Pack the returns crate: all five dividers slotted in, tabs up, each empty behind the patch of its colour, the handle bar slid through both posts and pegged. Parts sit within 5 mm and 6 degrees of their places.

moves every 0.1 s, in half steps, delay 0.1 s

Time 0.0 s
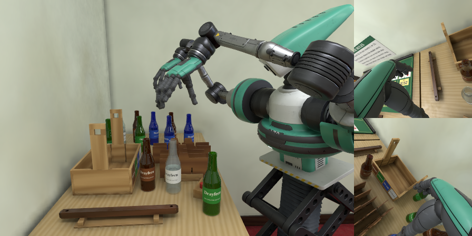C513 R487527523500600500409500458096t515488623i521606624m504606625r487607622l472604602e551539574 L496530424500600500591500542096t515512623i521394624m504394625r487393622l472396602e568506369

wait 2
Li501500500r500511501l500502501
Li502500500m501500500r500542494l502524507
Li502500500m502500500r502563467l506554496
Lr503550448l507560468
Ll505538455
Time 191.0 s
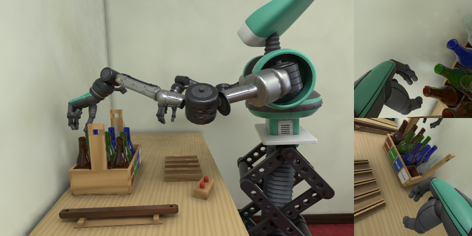C513 R485570539501600499420500441042t515518624i524575625m506575625r490540566l478539559e567542605 L408552453480595476592510461033t515477624i524429625m506429625r490460565l478461559e513527418

L507458441m500499500
L517486416
L521510410
L527530416e537516431
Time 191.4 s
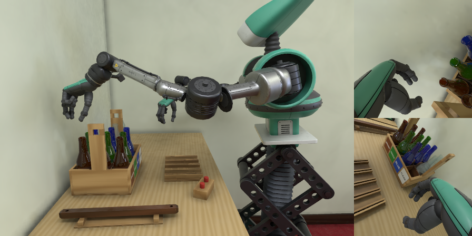C513 R485570539501600499420500441042t515518624i524575625m506575625r490540566l478539559e567542605 L410545443480595476592510461034t515477624i524429625m506429625r490460566l478461559e515526412

L530546432
L525544456
L515534478
L505516493
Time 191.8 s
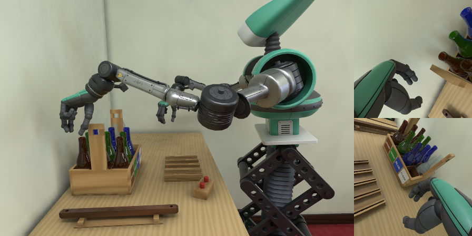C513 R485570538501600499420500441042t515518624i524575625m506575625r490540566l478539559e567542605 L416554427480595477591510461034t515477624i524429625m506429625r490460566l478461559e523530398

L501506498
hold
hold
hold
B502500509
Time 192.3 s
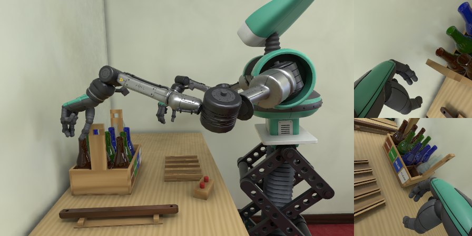C513 R485570539501600499420500441042t515518624i524575625m506575625r490540566l478539559e567542605 L416555427480595477592510461034t515477624i524429625m506429625r490460566l478461559e523531398

B507500526
B511500543
B514500554
B515500558
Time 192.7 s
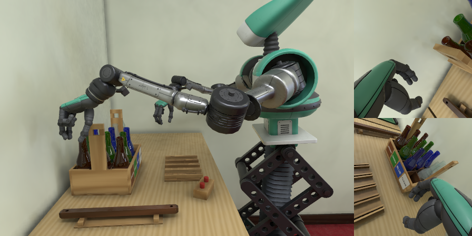C513 R480570531500600499424500435042t515518624i524575625m506575625r490540566l478539559e557542602 L419555415482595475594510467034t515477624i524429625m506429625r490460566l478461559e528530393

B514499555
B511499543
L506496502 B506500526
hold
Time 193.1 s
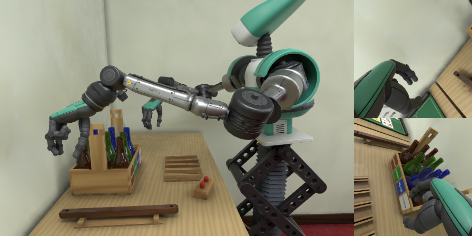C513 R468570511501600500436500423042t515518624i524575625m506575625r490540566l478539559e532542594 L427555386486595473598510484034t515477624i524429625m506429625r490460566l478461559e540531383

hold
hold
hold
hold
